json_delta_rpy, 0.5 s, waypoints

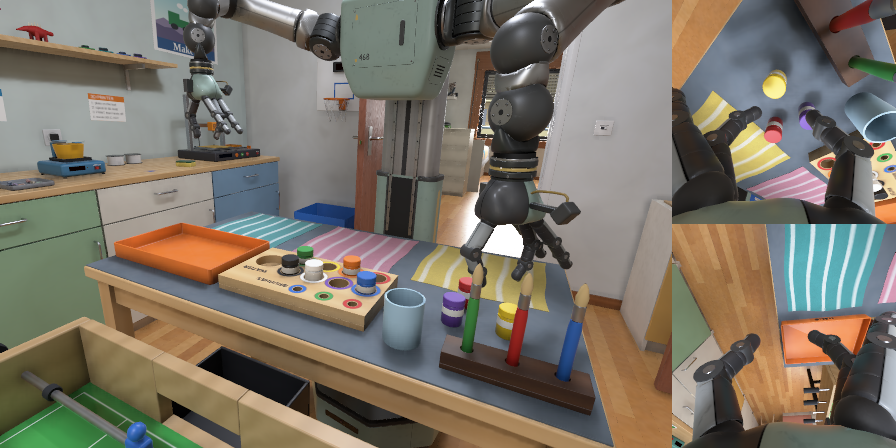R 479 -338 270, 1 1 -100, -15 99 1, 56, tips 0 -38 145, 23 99 132, 0 36 147, -23 99 132. L 530 454 98, -4 3 -100, 82 -57 -5, 51, tips 0 35 144, 23 -102 129, 0 -34 146, -23 -102 129. Base. Camera 1072 542 318, -77 -56 -29, -59 80 2

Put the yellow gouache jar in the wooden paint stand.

{"right": {"position": {"x": 0.2, "y": -0.5, "z": -0.2}, "rotation": {"roll": -0.1, "pitch": 0.2, "yaw": 0.0}, "grip": 0.45, "thumb": {"thumb_x": 0.0, "thumb_y": -0.6, "thumb_z": 0.0}, "index": {"index_x": 0.0, "index_y": 3.9, "index_z": -3.9}, "middle": {"middle_x": 0.0, "middle_y": 0.3, "middle_z": 0.0}, "ring": {"ring_x": 0.0, "ring_y": 3.9, "ring_z": -3.8}}, "left": {"position": {"x": -6.1, "y": 24.4, "z": -23.7}, "rotation": {"roll": -0.2, "pitch": -0.4, "yaw": 0.0}, "thumb": {"thumb_x": 0.0, "thumb_y": 0.4, "thumb_z": 0.0}, "index": {"index_x": 0.0, "index_y": 0.4, "index_z": 0.3}, "middle": {"middle_x": 0.0, "middle_y": -0.4, "middle_z": 0.1}, "ring": {"ring_x": 0.0, "ring_y": 0.4, "ring_z": 0.3}}, "base": {"forward": -0.2, "left": 0.4, "turn_left": 0.0}}
